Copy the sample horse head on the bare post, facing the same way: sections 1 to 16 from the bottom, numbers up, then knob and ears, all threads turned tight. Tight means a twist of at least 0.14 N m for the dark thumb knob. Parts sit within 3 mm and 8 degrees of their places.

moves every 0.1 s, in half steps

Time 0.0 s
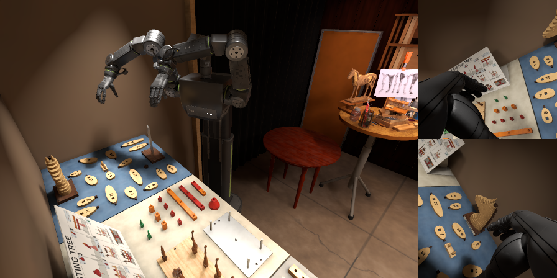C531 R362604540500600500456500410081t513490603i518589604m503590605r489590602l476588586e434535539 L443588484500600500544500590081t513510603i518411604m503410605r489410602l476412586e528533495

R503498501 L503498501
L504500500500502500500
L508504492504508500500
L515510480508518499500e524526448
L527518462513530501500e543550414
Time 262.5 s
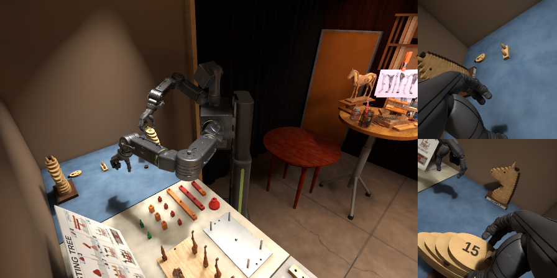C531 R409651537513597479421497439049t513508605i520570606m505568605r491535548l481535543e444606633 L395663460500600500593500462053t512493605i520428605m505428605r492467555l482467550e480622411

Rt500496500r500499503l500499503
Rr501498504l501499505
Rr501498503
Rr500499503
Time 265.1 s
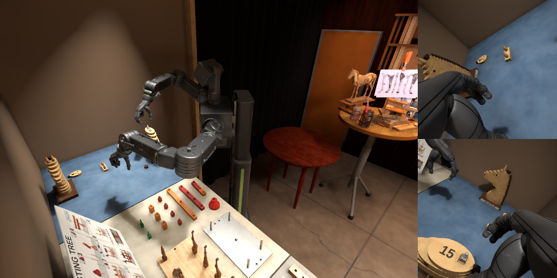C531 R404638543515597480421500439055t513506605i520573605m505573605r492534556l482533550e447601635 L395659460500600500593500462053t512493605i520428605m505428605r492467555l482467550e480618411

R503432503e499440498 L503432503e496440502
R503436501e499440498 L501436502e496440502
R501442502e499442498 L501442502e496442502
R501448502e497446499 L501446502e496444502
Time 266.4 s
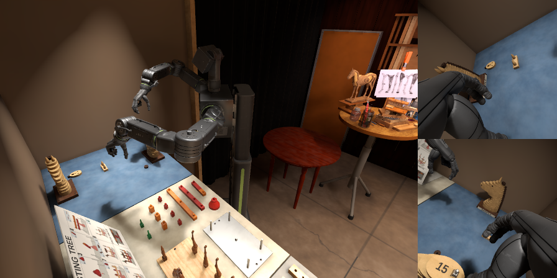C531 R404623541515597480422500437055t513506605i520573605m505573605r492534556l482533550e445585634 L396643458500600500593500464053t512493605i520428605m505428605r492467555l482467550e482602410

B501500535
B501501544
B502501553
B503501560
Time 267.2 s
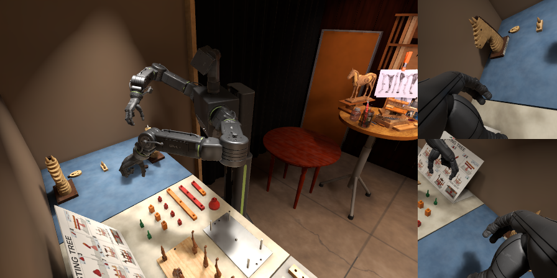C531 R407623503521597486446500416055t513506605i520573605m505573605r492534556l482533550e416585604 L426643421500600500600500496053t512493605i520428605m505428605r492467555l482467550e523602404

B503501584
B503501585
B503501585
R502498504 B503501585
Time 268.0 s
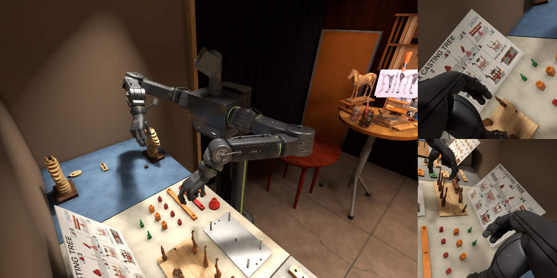C531 R433623454525597498491500400055t513506605i520573605m505573605r492534556l482533550e394585548 L487643390500600500591500542053t512493605i520428605m505428605r492467555l482467550e580602419

B502501562
B502501555
B502500547
B502500537
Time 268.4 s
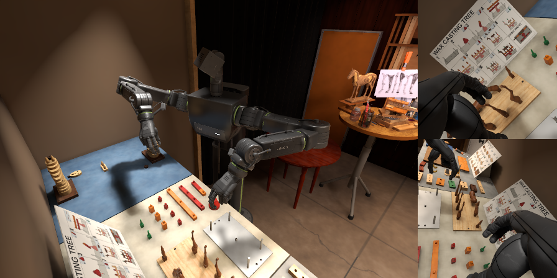C531 R447623441525597502507500400055t513506605i520573605m505573605r492534556l482533550e393585528 L510643387500600500583500556053t512493605i520428605m505428605r492467555l482467550e598602431

B501500528
B501500518
hold
hold
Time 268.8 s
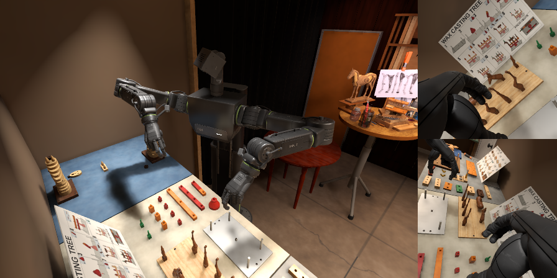C531 R452623437525597503513500401055t513506605i520573605m505573605r492534556l482533550e394585520 L518643386500600500579500561053t512493605i520428605m505428605r492467555l482467550e603602435

hold
Rt503501500i500502500 B500500500
Rt523514500i500510499m500507501r500500502l500500501
Rt542535490i501529491m500521500r499505526l500499509
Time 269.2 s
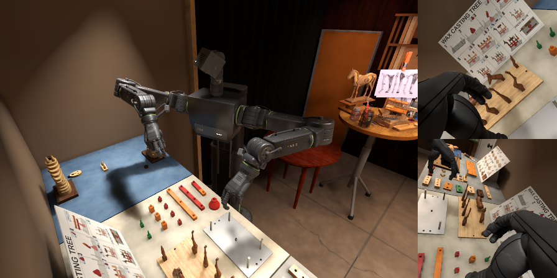C531 R451623437525597503513500401055t519508605i520576605m505574605r492534556l482533550e394585520 L518643386500600500580500561053t512493605i520428605m505428605r492467555l482467550e603602435

Rt543554475i502537484m499540493r495538545l494515532
Rt520563462i502534479m499542485r495576531l486548534
Rt495551465m499530484r496579503l482566513
Rt486530479i500509491m499513490r495550485l488554493
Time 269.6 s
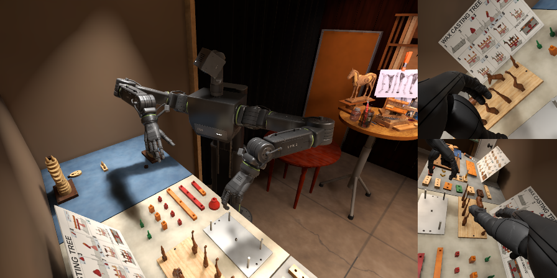C531 R451623437525597503513500401032t560574571i522616586m504620594r487600598l469574588e394585520 L518643386500600500580500561053t512493605i520428605m505428605r492467555l482467550e603602435

Rt494510492i499499501m499507493l496524489
Rt496498503i495485514m499489508r499502498l501507494
Rt494485509i492458524m499450515r501467514l502488507
Rt485473511i493434519m501419494r504428502l508454508
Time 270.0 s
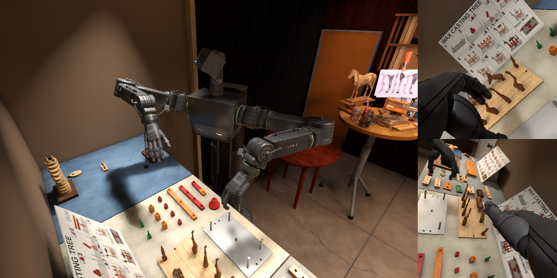C531 R451623437525597503513500401013t549580568i518603597m503608600r486610592l467596578e394585520 L518643386500600500580500561053t512493605i520428605m505428605r492467555l482467550e603602435

Rt476464503i497439508m502428465r506424472l514437487
Rt475468496r505452457l512450467
Rt482477494m501490479r502485467l510479469
Rt490488496i500495499m501498494
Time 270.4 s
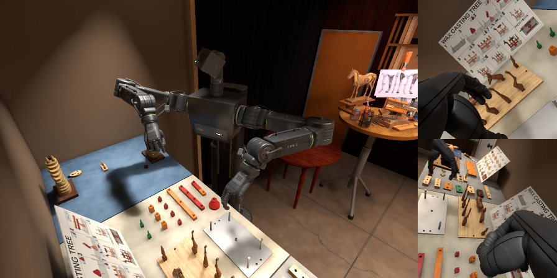C531 R451623437525597503513500401000t524542571i514544606m505537567r492534560l481533556e394585520 L518643386500600500580500561053t512493605i520428605m505428605r492467555l482467550e603602435

Rt495495498m500500495r500499495l501499495
R484500509500504500500t498499499i500497499m500500496r500500498l500500496
R455498522499514503500t499499499
R414498537500526504500t499500499
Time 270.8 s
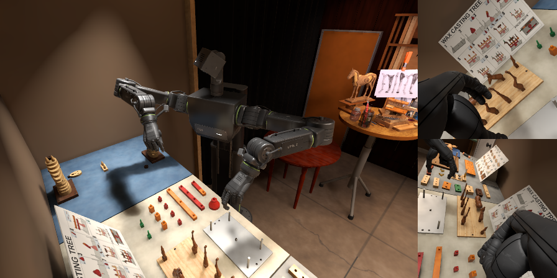C531 R449623437525597502510500401000t518537568i515540604m505537563r491534556l481532550e393585522 L518643386500600500580500561053t512493605i520428605m505428605r492467555l482467550e603602435

R373498553501538506500
R344500563501546508500e473524610
R329500569501550508500e477530614
R326498571502552510500e486530608
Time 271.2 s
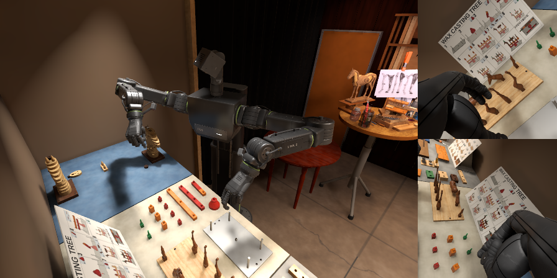C531 R427623446521598497487500401000t518537568i515539604m505537563r491534556l481533550e388589539 L518643386500600500580500561053t512493605i520428605m505428605r492467555l482467550e603602435

R326498571502552510500
R326500571504554509500
R326500571506554508500
R326500571506554508500
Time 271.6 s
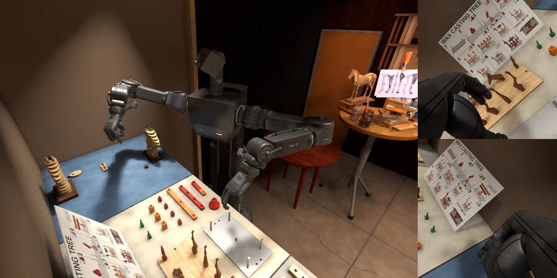C531 R398623456516598493459500409000t518537567i515539604m505537563r491534556l481533550e387596554 L518643386500600500580500561053t512493605i520428605m505428605r492467555l482467550e603602435

R325498569507552510500
R327500568507552510500e503516533
R327500568507552510500
R328502570508554508500
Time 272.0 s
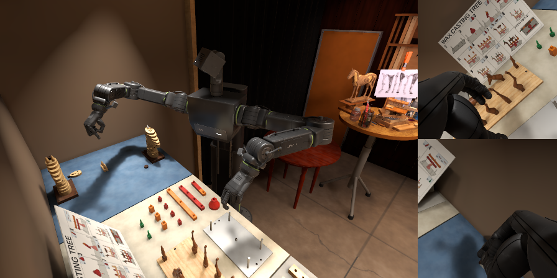C531 R370623467509599492435500424000t518537567i515539604m505537563r491534556l481533550e387600561 L518643386500600500580500561053t512493605i520428605m505428605r492467555l482467550e603602435

R331508568508552508500
R337524566508550508500
R345550560508548508500
R356578556507544506500e495508485
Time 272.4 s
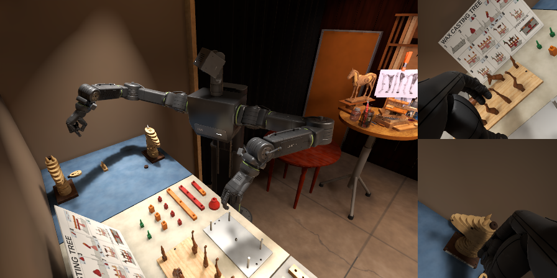C531 R343626477505600494416501445000t518537567i515539604m505537563r491534556l481533550e387601561 L518643387500600500580500561053t512493605i520428605m505428605r492467555l482467550e603602435

R368606553507540506500
R381626547507536506500
R393640544507534506500
R404652539505530507500
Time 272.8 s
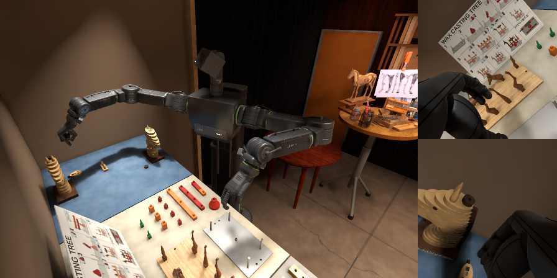C531 R322645484503600497407502464000t518537567i515539604m505537563r491534556l481533550e386604557 L518643387500600500579500561053t512493605i520428605m505428605r492467555l482467550e603602435

R413660535504528505500
R422666531504524505500e488544427
R433670527503520503500e491554414
R446662521502516504500e499564411
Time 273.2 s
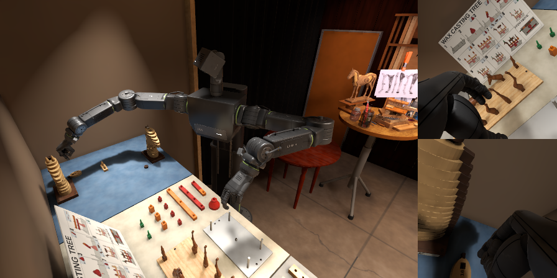C531 R309671490502600499403502477000t518537567i515539604m505537563r491534556l481533550e384611547 L518643387500600500579500561053t512493605i520428605m505428605r492467555l482467550e603602435

R465642515502512504500
R480606509
R493562505
R499528503
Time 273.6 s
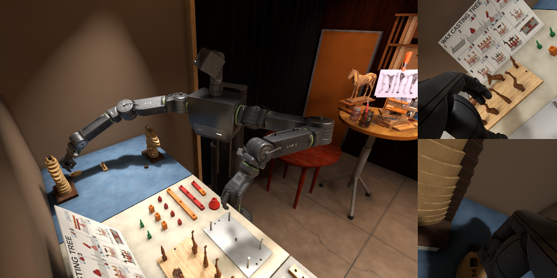C531 R304691491501600500402501483000t518537567i515539604m505537563r491534556l481533550e384620536 L518643386500600500580500561053t512493605i520428605m505428605r492467555l482467550e603602435

hold
hold
hold
hold
hold
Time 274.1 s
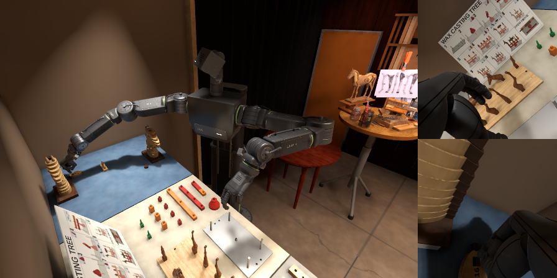C531 R303692491500600500402500483000t518537567i515539604m505537563r491534556l481533550e385621536 L518643386500600500580500561053t512493605i520428605m505428605r492467555l482467550e603602435

R504498500
R506496498
hold
hold
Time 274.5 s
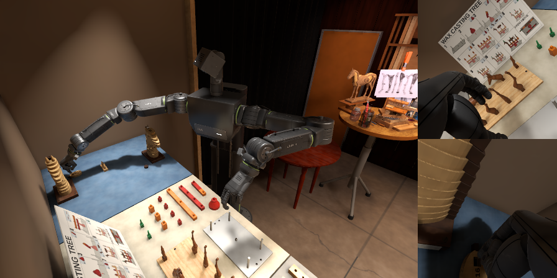C531 R304692491500600500402500483000t518537567i515539604m505537563r491534556l481533550e385621536 L518643387500600500580500561053t512493605i520428605m505428605r492467555l482467550e603602435

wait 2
R503506507
R504512514498502501500
R504520514
R502522510
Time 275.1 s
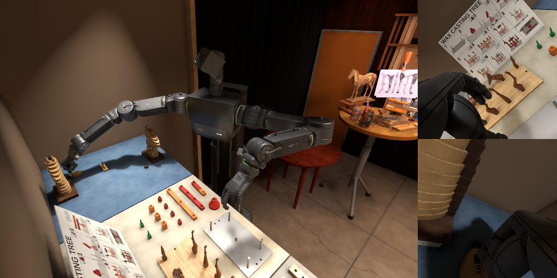C531 R304694492500600500401500483000t518537567i515539604m505537563r491534556l481533550e385621537 L518643387500600500580500561053t512493605i520428605m505428605r492467555l482467550e603602435

R502518504
hold
R503502501
hold
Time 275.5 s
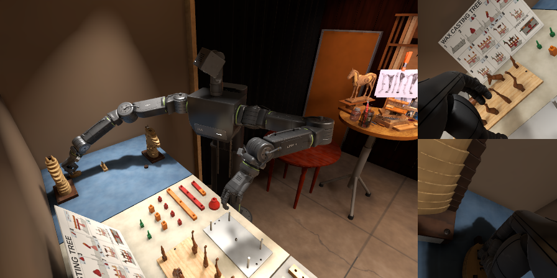C531 R304696492500600499401500483000t518537567i515539604m505537563r491534556l481533550e385623536 L518643386500600500580500561053t512493605i520428605m505428605r492467555l482467550e603602435

hold
hold
R508498518
R515498535
R522498551
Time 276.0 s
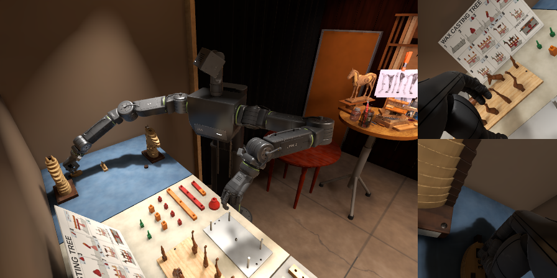C531 R305696495500600500401500484000t518537567i515539604m505537563r491534556l481533550e384622539 L518643386500600500580500561053t512493605i520428605m505428605r492467555l482467550e603602435

R525498559
R526498561
R526498561
R526498561
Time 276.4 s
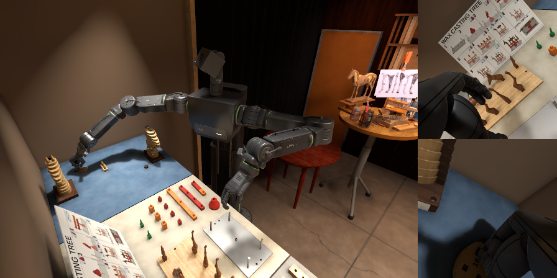C531 R308696505500600499401499484000t518537567i515539604m505537563r491534556l481533550e384619550 L518643387500600500580500561053t512493605i520428605m505428605r492467555l482467550e603602435

R526498561
R526498561
R524498561
R524498561
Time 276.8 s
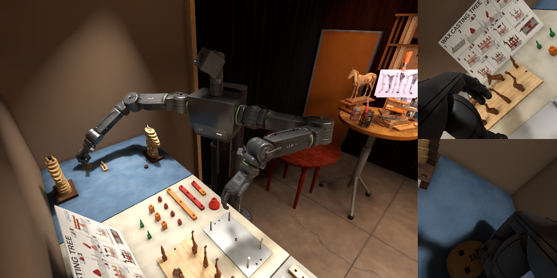C531 R312696515500600499401500483000t518537567i515539604m505537563r491534556l481533550e386618562 L518643387500600500580500561053t512493605i520428605m505428605r492467555l482467550e603602435

R524498561
R525498557
R522498551
R516494537
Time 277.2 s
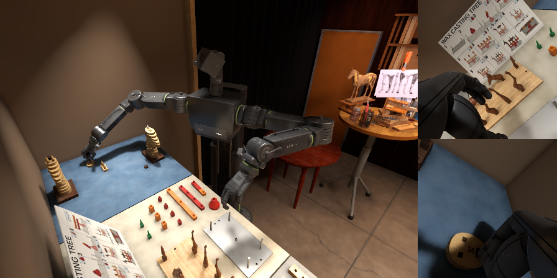C531 R315696524500600499401499483000t518537567i515539604m505537563r491534556l481533550e389617571 L518643387500600500580500561053t512493605i520428605m505428605r492467555l482467550e603602435

R510488522502500499500
R504472509
R503460501
R502462499
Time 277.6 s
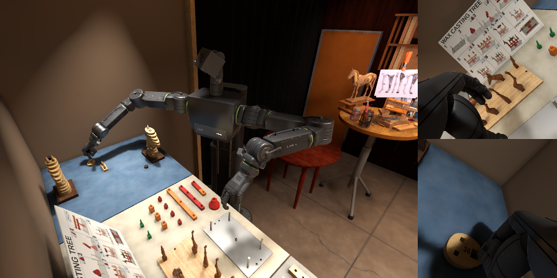C531 R316692525500600500401500483000t518537567i515539604m505537563r491534556l481533550e391617575 L518643386500600500580500561053t512493605i520428605m505428605r492467555l482467550e603602435

hold
hold
hold
hold
Ri500502501
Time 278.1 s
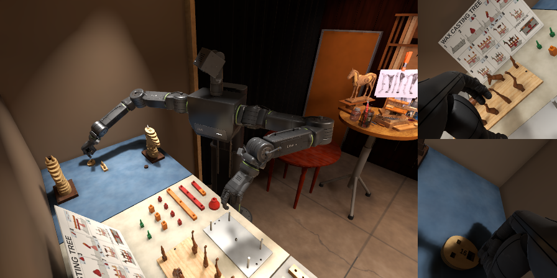C531 R316690525500600500401500483000t518537567i515539604m505537563r491534556l481533550e391617576 L518643387500600500580500561053t512493605i520428605m505428605r492467555l482467550e603602435

Rt500501505i499509502m500500503
Rt498494523i499520504m499503518
Rt496475535i502536502m499521535
Rt495455530i504536500m500541537l501500500
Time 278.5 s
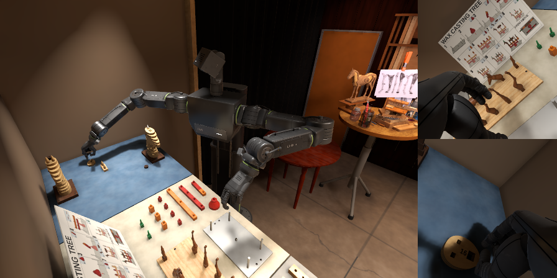C531 R316690525500600500401500483018t515525597i515566608m504546590r491534556l481533550e391617576 L518643387500600500580500561053t512493605i520428605m505428605r492467555l482467550e603602435

Rt497460515i505528496m501548524
Rt499474502i504518496m501532508
Rt500489498m501517500
hold
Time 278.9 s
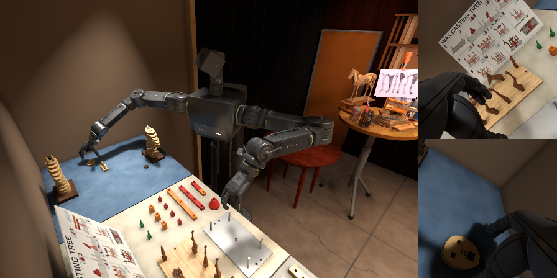C531 R316690525500600500401500483081t513491604i519586605m505587605r491534556l482533550e391617576 L518643387500600500580500561053t512493605i520428605m505428605r492467555l482467550e603602435

hold
R505498491505488502500t500507501i501496500m500493500
R505500481512476503500t500511501i501490500m500487500
R507512475517468504500t500512501i500490500m500487500
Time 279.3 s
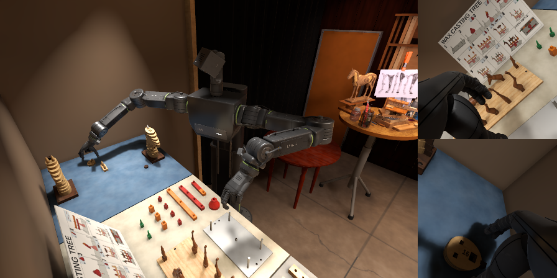C531 R316690524499600504403500476068t513498605i520579607m505580605r491534556l482533550e391617576 L518643387500600500580500561053t512493605i520428605m505428605r492467555l482467550e603602435

R505524476515470504500t500505500m500495500
R505524487511480504500t500504500i500500499m500497500
Rt500503500i500501500m500498500
Rt500511500i500497500m500494500r500500498l500500499
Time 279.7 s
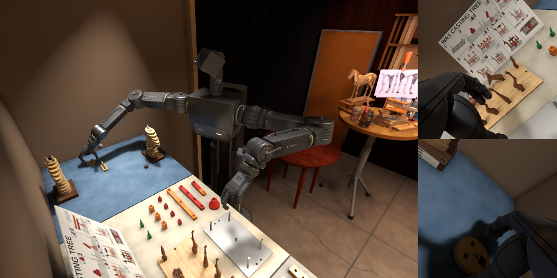C531 R317694521496599510406500465059t513504605i520576606m505575605r491534556l482533550e390617573 L518643386500600500580500561053t512493605i520428605m505428605r492467555l482467550e603602435

R503498501t500504500i500498500m500498500r500500499l500501500
Rt500499500i500499500m500501500r500500501
Rr500500501l500500501
R502506499t500505500i500495500m500494500
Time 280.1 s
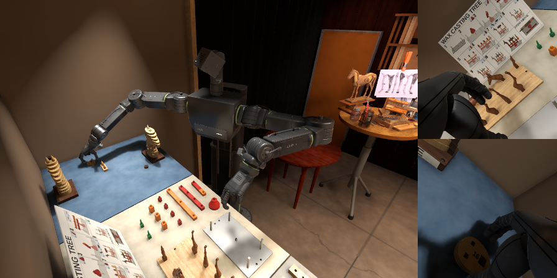C531 R317694521496599509406500465056t513505605i520574606m505574605r491534556l482533550e389617573 L518643387500600500580500561053t512493605i520428605m505428605r492467555l482467550e603602435

R503524501499500503500t500511500i500489500m500488500
R503530501t500511500i500489500m500488500
Rt500511500i500489500m500488500
R503510501499500503500t500499500i500499500m500501500
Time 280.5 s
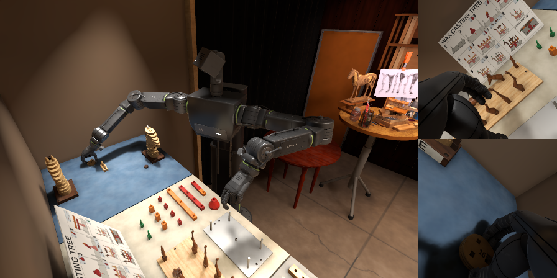C531 R317697521495599509406498465038t512513605i520565606m505563606r491534556l482533550e389618571 L518643387500600500580500561053t512493605i520428605m505428605r492467555l482467550e603602435

Rt501509498i500497499m500498499r500500499l501500499
Rt502518496i499493498m500494497r500500497l501500498
Rt502524494i499489498m500490497
Rl501500498
Rt503523494i499487498m499489497r500500498l501500498
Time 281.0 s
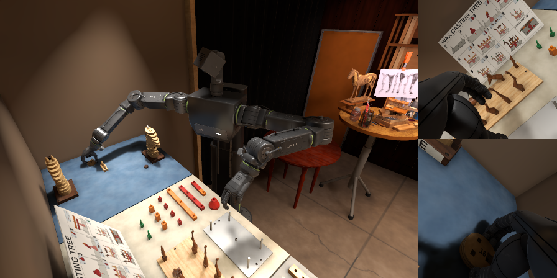C531 R317698521494599509406498465037t512515604i520565605m506563605r492534553l482533548e389618571 L518643387500600500580500561053t512493605i520428605m505428605r492467555l482467550e603602435

R500496500t502520495i499488498r500500498
R500478500500500500500t502517497i499490499m500491498r500500498l500500498
R500452500501500497500t502515498i499492499m500493499r500500498l500500498
R501416502t502513498m500494499r500500498
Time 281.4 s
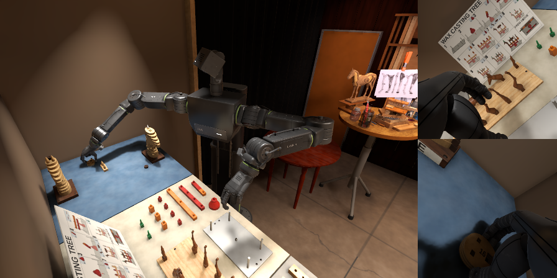C531 R317695521495599509406498465037t513514604i520565605m505563605r492533551l482533546e389617572 L518643386500600500580500561053t512493605i520428605m505428605r492467555l482467550e603602435

R503394501501500497500t502512498i499493499m500495499r500500498l500500498
R503396503t501511498i499494499r500501498l500501498
R503414501
R503446501t500510499m500496499r500501499
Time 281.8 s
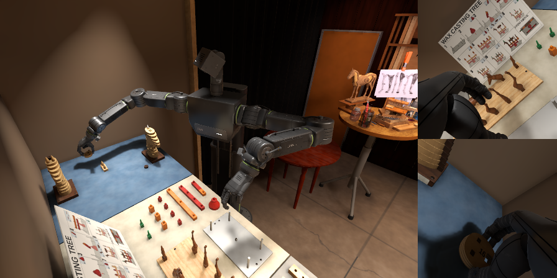C531 R317679521496599510406499465038t513514604i520565605m505563605r492534548l482534544e392616577 L518643387500600500580500561053t512493605i520428605m505428605r492467555l482467550e603602435

Ri499495499r500501499l500501499
Rt500509499
R501496502
Rr499501499
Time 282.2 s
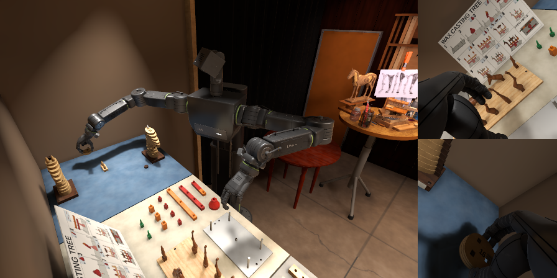C531 R317676521496599510406499465038t513513605i520565605m505563605r492535547l482535543e392616578 L518643387500600500580500561053t512493605i520428605m505428605r492467555l482467550e603602435

hold
R503494501r500501500 L503496501
R502488499e499492498 L503488501e499490498
R503474501e499480498 L503476501e499478498
R503462501e498464496 L503462501e499462498
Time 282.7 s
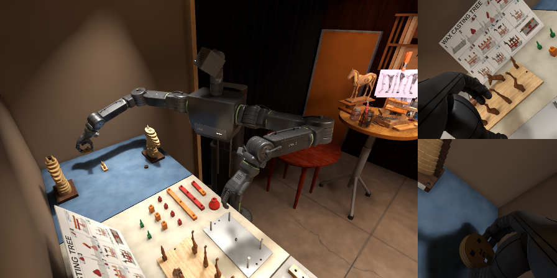C531 R317675521496599510406499465038t513513605i520565605m505563605r492536547l482535543e392615578 L518642386500600500580500561053t512493605i520428605m505428605r492467555l482467550e603601435

R503446501e499452498 L503450501e499450498
R503434501e499444498 L503436501e497442499
R503430501e500442500 L503432501e497440499
R503434501e499442498 L503434501e497440499
